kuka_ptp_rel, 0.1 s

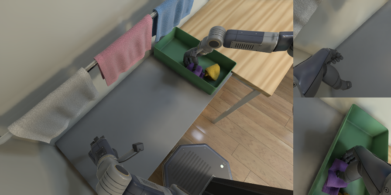R joints 68 76 -102 85 71 -59 31, 485 -346 34, -32 11 -94, 94 -11 -33, 23, tips 15 27 125, 21 66 126, 4 66 125, -13 66 122, -28 67 109. L joints -5 20 19 115 5 -98 -17, 470 236 124, 0 0 -100, -100 9 0, 74, tips 15 -3 124, 21 -91 125, 4 -92 125, -13 -92 122, -28 -93 108. Torso joints 559. Camera 315 171 775, 28 -28 -92, -74 -67 -3

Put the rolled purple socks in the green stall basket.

R: PTP_REL {A1 0.31, A2 -0.20, A3 -0.01, A4 0.19, A5 -0.59, A6 0.61, A7 0.19}
R: GRIP(32.5)
R: SET_thumb({thumb_x -0.3, thumb_y -3.5, thumb_z -0.1})
R: SET_index({index_x 0.0, index_y 3.1, index_z 0.8})
R: SET_middle({middle_x 0.0, middle_y 3.5, middle_z 0.0})
R: SET_ring({ring_x 0.0, ring_y 2.9, ring_z 0.0})
R: SET_little({little_x -0.8, little_y 2.5, little_z 0.0})
L: GRIP(74.0)
